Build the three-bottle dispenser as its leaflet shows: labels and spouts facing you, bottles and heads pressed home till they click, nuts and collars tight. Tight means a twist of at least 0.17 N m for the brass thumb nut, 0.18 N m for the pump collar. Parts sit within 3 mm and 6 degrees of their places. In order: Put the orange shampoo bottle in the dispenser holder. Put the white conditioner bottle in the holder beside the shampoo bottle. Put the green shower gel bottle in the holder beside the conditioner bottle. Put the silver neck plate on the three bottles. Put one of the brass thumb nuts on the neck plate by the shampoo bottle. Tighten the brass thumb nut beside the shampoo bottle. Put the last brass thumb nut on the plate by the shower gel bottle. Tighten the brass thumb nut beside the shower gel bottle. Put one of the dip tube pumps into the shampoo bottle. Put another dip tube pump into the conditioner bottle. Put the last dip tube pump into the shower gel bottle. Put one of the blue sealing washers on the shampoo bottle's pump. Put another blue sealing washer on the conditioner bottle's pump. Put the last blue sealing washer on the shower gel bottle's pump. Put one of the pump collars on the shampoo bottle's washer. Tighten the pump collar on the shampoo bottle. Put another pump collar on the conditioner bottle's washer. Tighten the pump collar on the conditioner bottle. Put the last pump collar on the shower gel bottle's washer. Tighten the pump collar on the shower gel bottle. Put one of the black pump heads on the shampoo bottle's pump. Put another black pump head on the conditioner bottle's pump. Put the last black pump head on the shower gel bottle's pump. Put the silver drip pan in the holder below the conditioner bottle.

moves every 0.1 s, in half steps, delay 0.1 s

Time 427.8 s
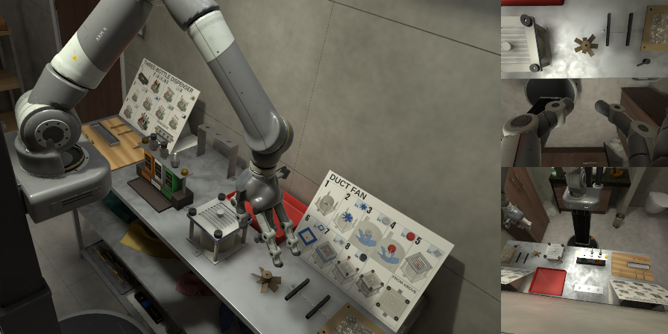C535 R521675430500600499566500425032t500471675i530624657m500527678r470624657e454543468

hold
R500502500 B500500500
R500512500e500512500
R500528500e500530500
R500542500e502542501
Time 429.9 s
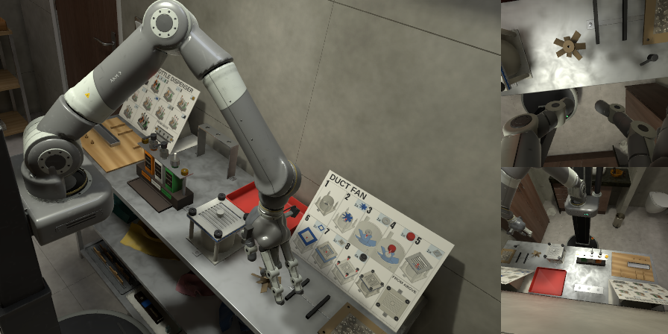C535 R535703420499600500550501413032t500471675i530624657m500527678r470624657e471574466

R574554446500530497500
R572552448500528497500
R572552448500528497500
R574552446500530497500
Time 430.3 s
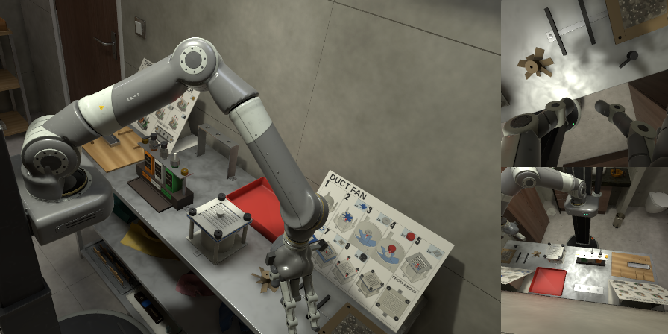C535 R551714409498600500530501404032t500471675i530624657m500527678r470624657e485593459

R574552446500530497500
R572552448498528496500
R570548451498528496500
R563544456500526497500
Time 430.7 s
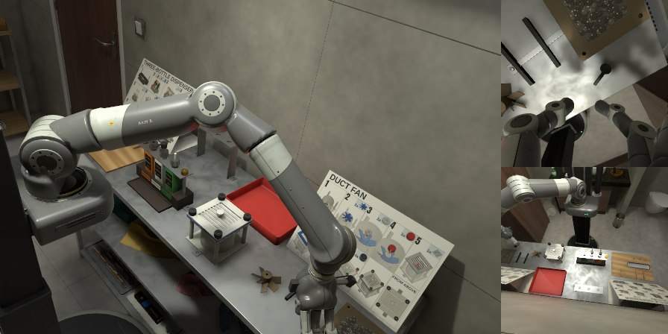C535 R566726397498600500508500400032t500471675i530624657m500527678r470624657e494614448

R549534465501518496500
R533522475501512496500
R519508489498508496500
R507502498
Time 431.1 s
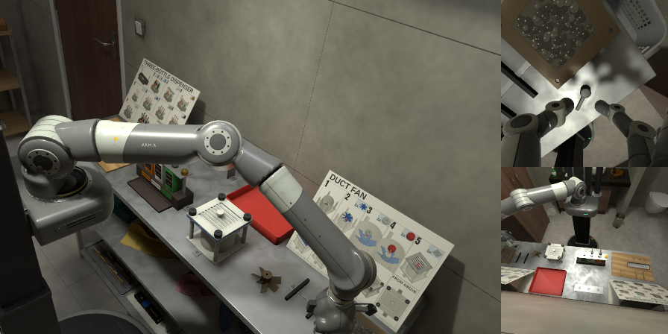C535 R574732392499600501497500400032t500471675i530624657m500527678r470624657e497625440

hold
hold
R500512500
R502524501
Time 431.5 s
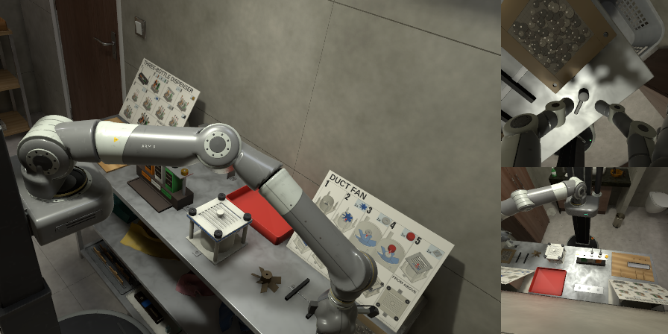C535 R574732392500600500497500400032t500471675i530624657m500527678r470624657e497625440

R501532498501498498500
R500530497
R498524499
R500518503
